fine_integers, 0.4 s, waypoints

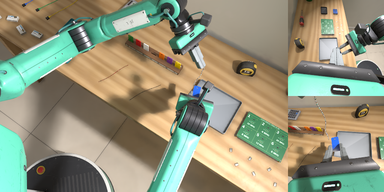R 705 229 137, 35 61 -71, 87 -49 0, 24. L 713 285 265, 37 -61 -70, -85 -52 1, 0. Camera 457 -87 975, 7 39 -92, 98 -20 0
70530,22930,13701,-22437,-13088,-9217,2371,71322,28485,26451,22597,-12652,9418,0

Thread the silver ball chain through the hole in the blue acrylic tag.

70524,22927,13704,-22437,-13117,-9234,15,71314,28486,26456,22598,-12654,9414,168
